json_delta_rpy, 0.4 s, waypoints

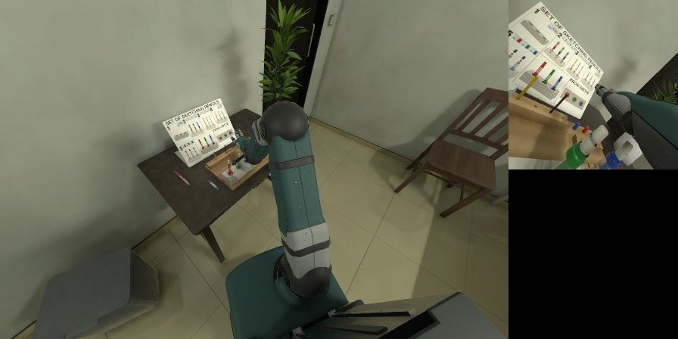R 692 -11 106, 47 -2 -88, 88 -4 47, 29, tips 55 104 74, 27 143 97, 4 153 102. Base. Camera 14 148 728, 62 -21 -75, -32 -95 0

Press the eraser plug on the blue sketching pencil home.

{"arm": {"position": {"x": 2.2, "y": -5.8, "z": -23.0}, "rotation": {"roll": 3.3, "pitch": -0.6, "yaw": -2.1}, "grip": 0.30, "thumb": {"thumb_x": 0.8, "thumb_y": 0.2, "thumb_z": -0.5}, "index": {"index_x": 0.3, "index_y": 0.0, "index_z": -0.1}, "middle": {"middle_x": -0.1, "middle_y": 0.1, "middle_z": -0.1}}}
